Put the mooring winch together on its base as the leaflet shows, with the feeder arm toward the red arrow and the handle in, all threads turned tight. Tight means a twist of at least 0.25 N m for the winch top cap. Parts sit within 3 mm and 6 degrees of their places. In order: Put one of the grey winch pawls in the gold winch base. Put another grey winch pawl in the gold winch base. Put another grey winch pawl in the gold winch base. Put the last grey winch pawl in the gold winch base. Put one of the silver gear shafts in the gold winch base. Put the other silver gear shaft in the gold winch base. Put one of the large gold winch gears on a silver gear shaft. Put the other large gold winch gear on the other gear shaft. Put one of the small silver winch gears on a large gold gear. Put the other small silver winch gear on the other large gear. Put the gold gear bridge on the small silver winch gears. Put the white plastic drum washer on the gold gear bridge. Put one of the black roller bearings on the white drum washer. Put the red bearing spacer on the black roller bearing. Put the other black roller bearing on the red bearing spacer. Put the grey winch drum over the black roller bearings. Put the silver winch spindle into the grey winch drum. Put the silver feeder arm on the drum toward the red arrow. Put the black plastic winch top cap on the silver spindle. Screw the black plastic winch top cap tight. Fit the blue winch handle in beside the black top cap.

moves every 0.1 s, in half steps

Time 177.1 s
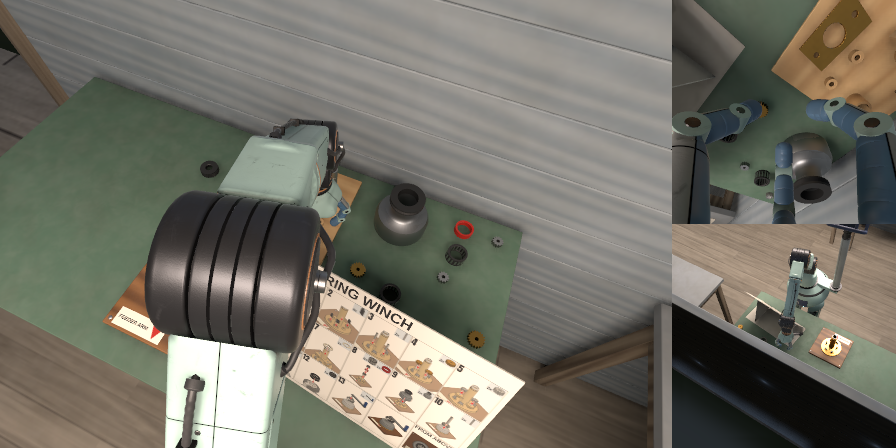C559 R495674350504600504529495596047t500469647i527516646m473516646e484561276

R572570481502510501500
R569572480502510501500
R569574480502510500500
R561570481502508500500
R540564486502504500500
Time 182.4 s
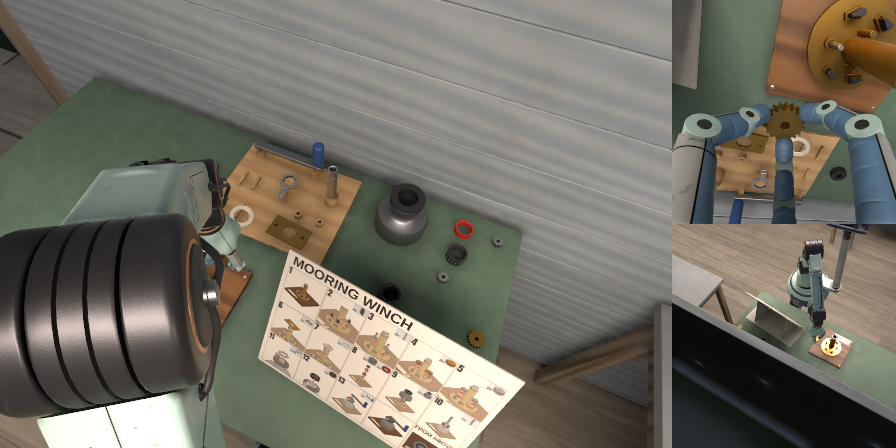C559 R444674330495600504420493560032t500477646i521512646m479512646e467553266

R417506446500456502500
R421514453500460502500
R442530473500476502500
R470542495500492500500
R490530502
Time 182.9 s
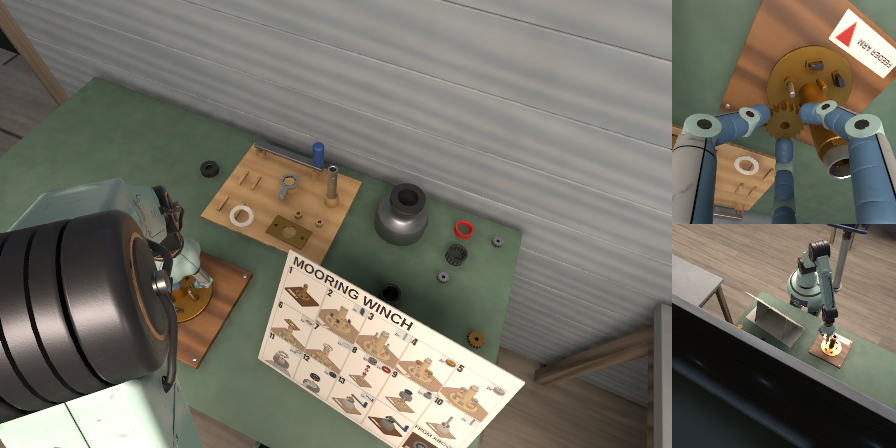C559 R429681323494600504408493539032t500477646i521512646m479512646e459554266

R499510502
hold
R500498500500500502500
hold
R500500500
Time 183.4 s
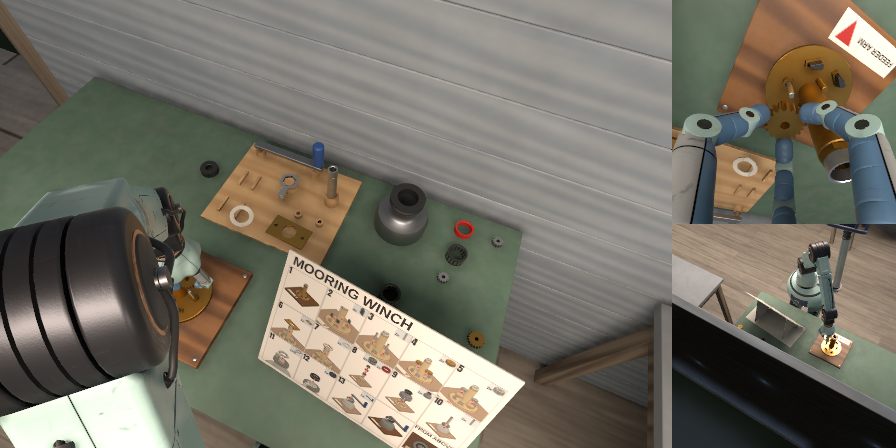C559 R429681323493600504408492539032t500477646i521512646m479512646e459555267

R498504499
R491520496
R483536496500500502500
R485540497
R493534497
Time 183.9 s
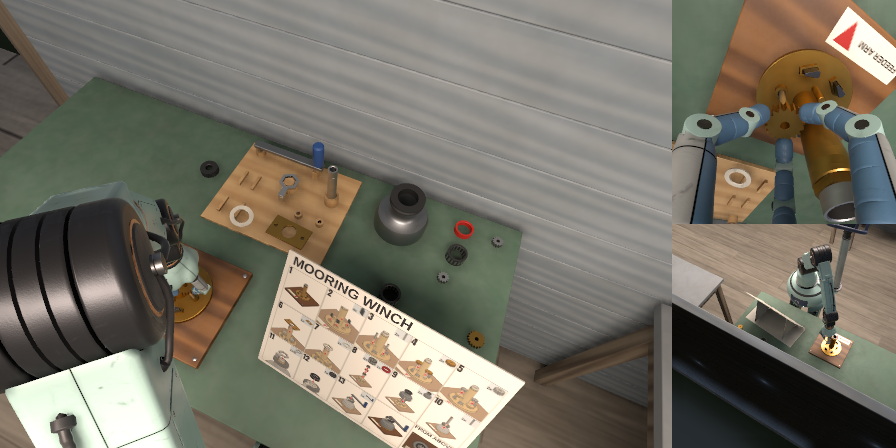C559 R426689322493600504408492539032t500477646i521512646m479512646e456558270

R500526498
R500518500
R500516500
R500516500500500502500
R502516500502500510500
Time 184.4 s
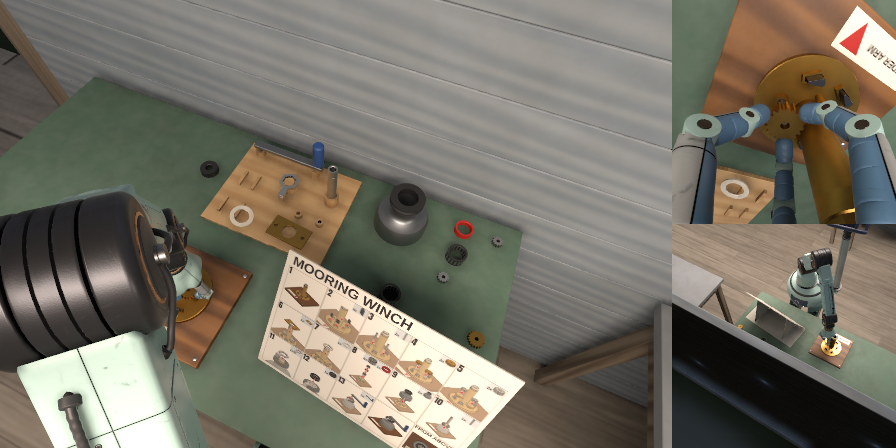C559 R426694322491599504408490539032t500477646i521512646m479512646e455561274

R504516499506500515500
R504518499505500513500i492496497
R502520500504500507500
R500522500503500503500
R500522500
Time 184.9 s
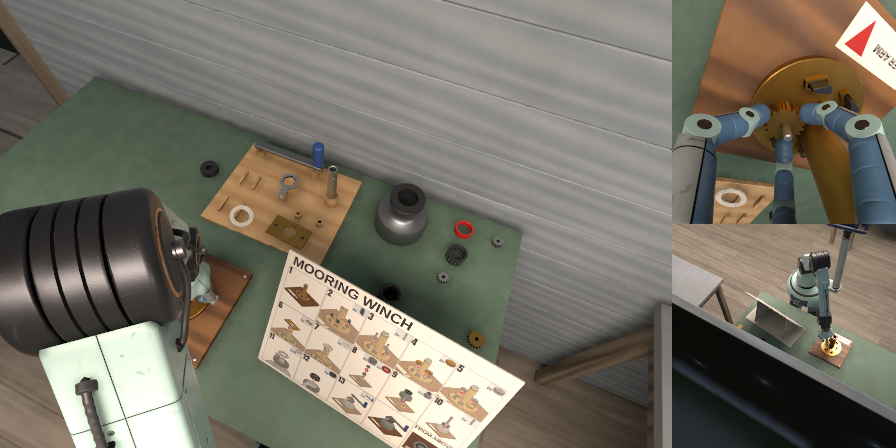C559 R426700322482598508410481538032t500477646i521513646m479512646e457563276

R500514500
hold
hold
R500502500t500504498i494497497m506497497
Rt500501499i498499499m502499499
Rt500499500i501501500m499501500
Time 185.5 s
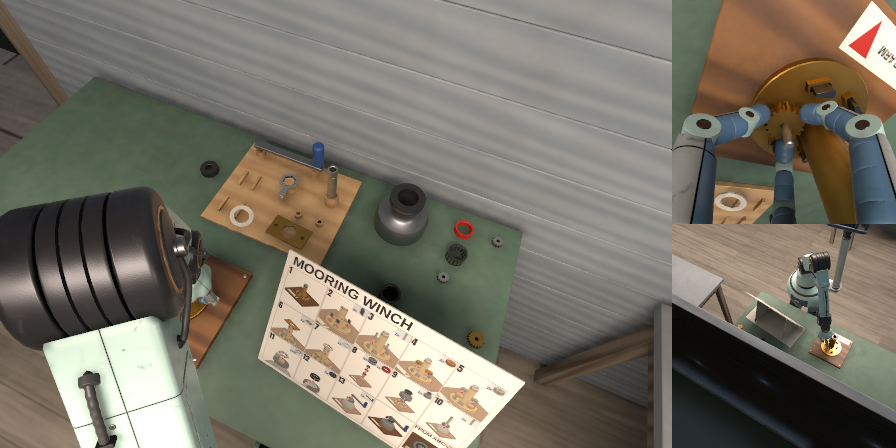C559 R426701322482598508410481538032t500477646i521513646m479512646e456564277

Rt500497500i503502500m497502500
Rt500495500i504502500m496502500
Rt500494500i505502500m496502500
Ri503501500
hold
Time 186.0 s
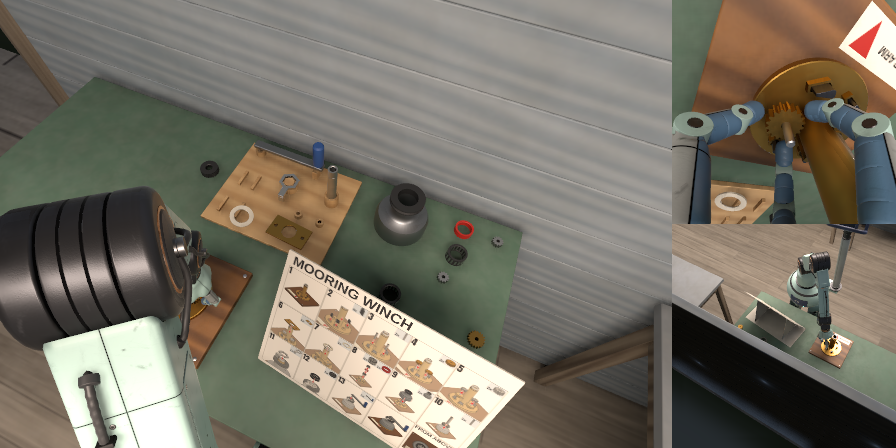C559 R426701322482598508410481538044t500471646i526515646m474515646e456564277

hold
hold
R507472496
R518444498
R536438512498506499500
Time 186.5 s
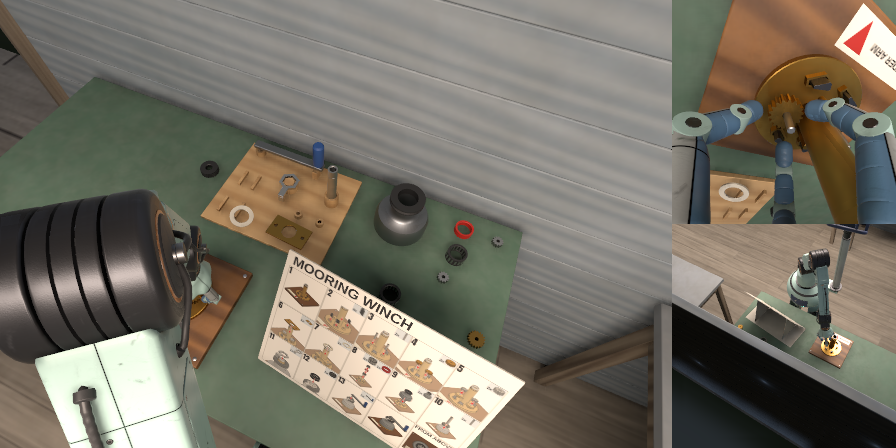C559 R428695321482598508410481538045t500470646i526515646m474515647e459560273

R551448533496514499500
R561470558494522499500
R565490575493526497500
R569500582493528497500
R569500582493528497500
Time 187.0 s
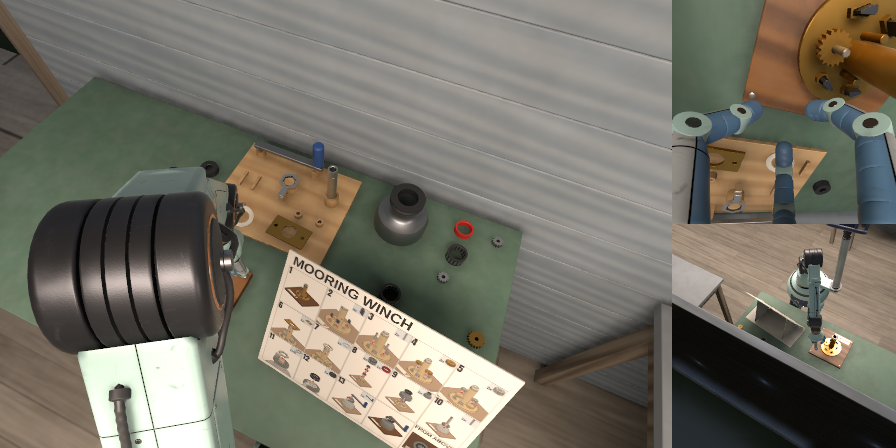C559 R444688337485599506419484557045t500470646i526515646m474515647e467561276

R570500578493528497500
R574502577495530497500
R580502569495532497500
R586502558495534497500
R592502542495536497500
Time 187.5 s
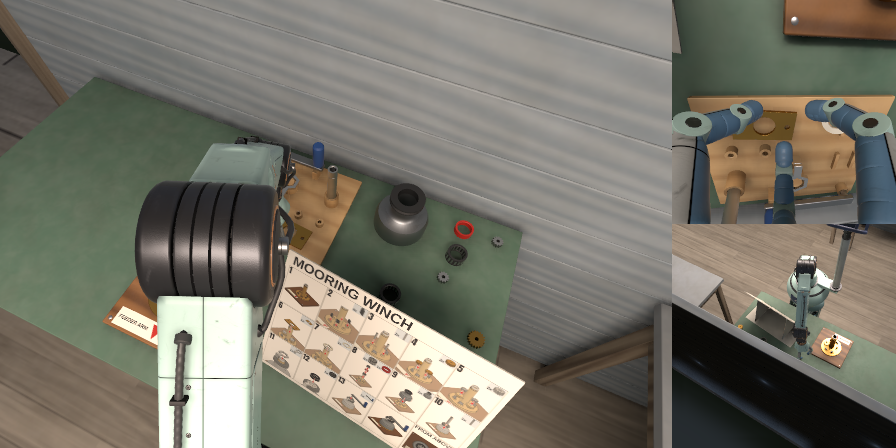C559 R466688356488599503439490579045t500470646i526515646m474515647e476571286

R599502526493536497500
R603504509493536496500
R603506492495536495500
R599506477497534495500
R597506465497532495500
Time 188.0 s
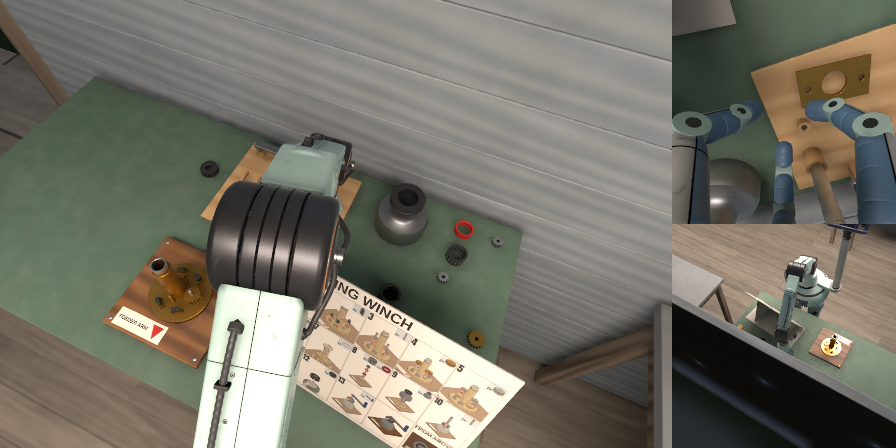C559 R494689357492600501469496595045t500470646i526515646m474515647e488574288

R594506455495530497500
R591506452495528497500
R592506447495528495500
R590506446495528495500
R590506446497528495500
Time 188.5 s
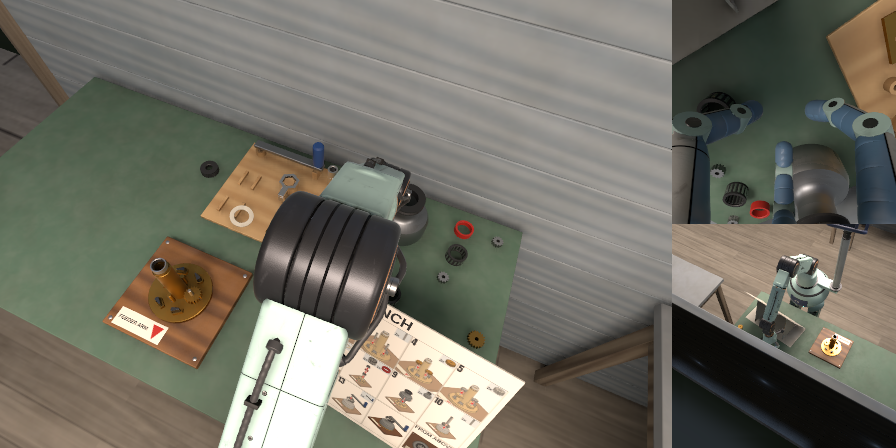C559 R519691343495600499496501600045t500470646i526515646m474515647e499571282

R590506446497530495500
R590506446497528497500
R590506446497528497500
R590506448497528495500
R589506448495528495500
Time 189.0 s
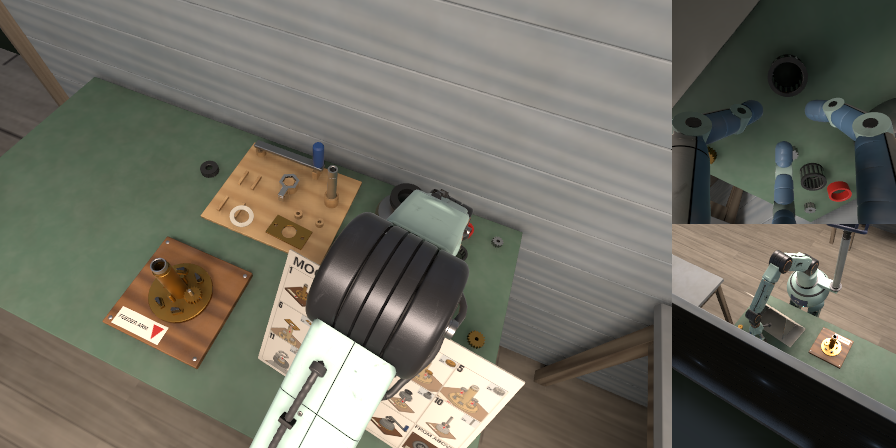C559 R544693328498600498524503597045t500470646i526515646m474515647e511571276

R589506448497528495500
R590506446497528495500
R592506445497528495500
R590506448497528495500
R588508446499528494500
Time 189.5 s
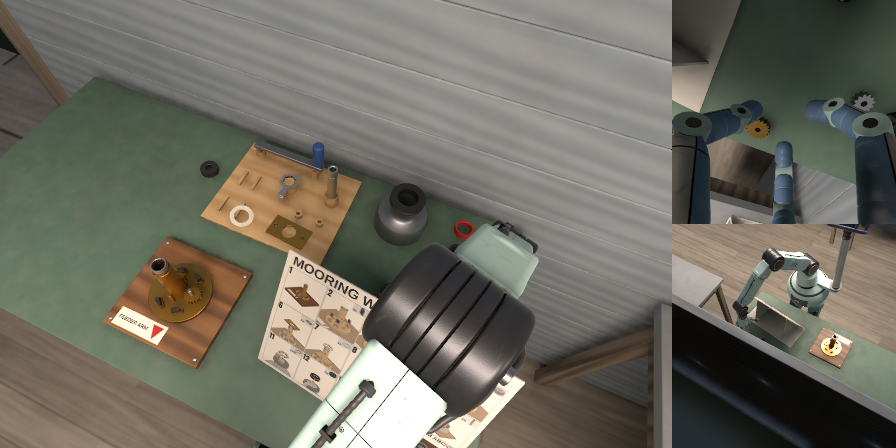C559 R569694313500600495549504587045t500470646i526515646m474515647e522574270

R581512450499526494500
R558526466499518494500
R531538482499510496500
R511526493
R502508500
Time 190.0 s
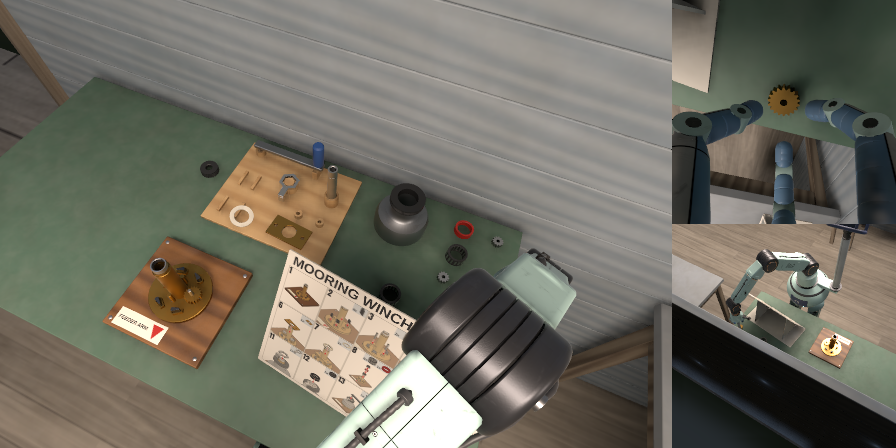C559 R582701305503600494561503579045t500470646i526515646m474515647e530580268

hold
hold
R500522498t500499500i501500500
R497544497498500500500
R499550496
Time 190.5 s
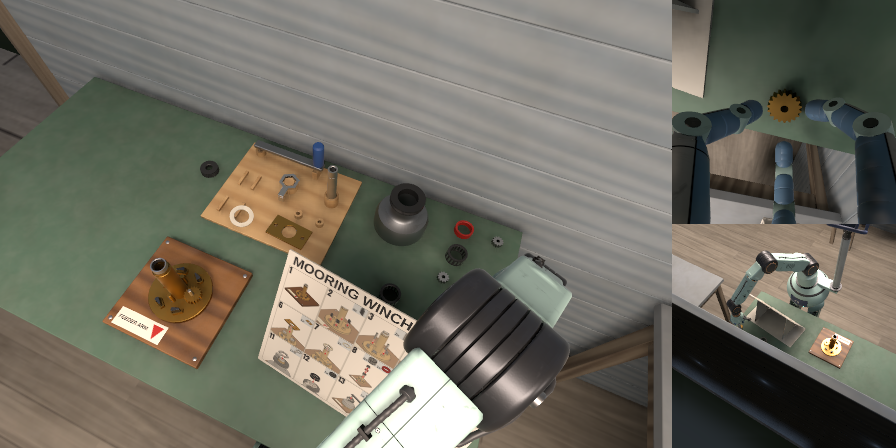C559 R582706304503600493561504579046t500469646i527515646m474515647e532582269

R500540500
R500524498
hold
hold
hold
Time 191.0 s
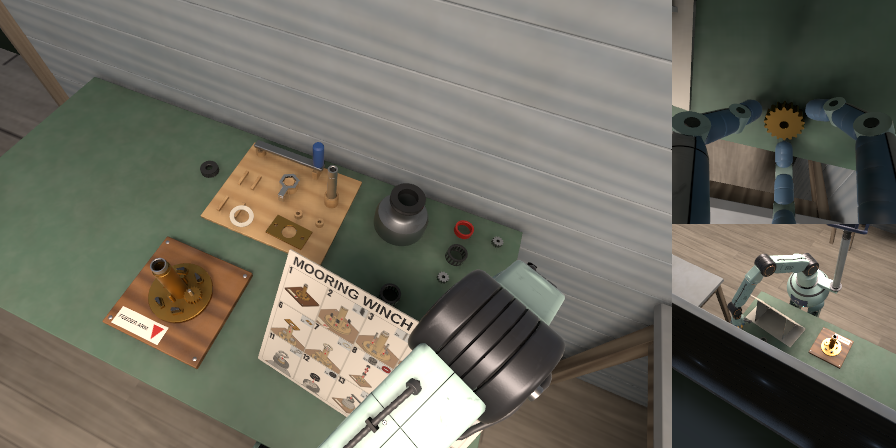C559 R582711304503600493561504579046t500469646i527515646m474515647e533586271

Rt500504500i496498500m504498500
hold
Rt500504500i496498500m504498500
Rt500504500i496498500m504497500
Rt500504500i496498500m504497500
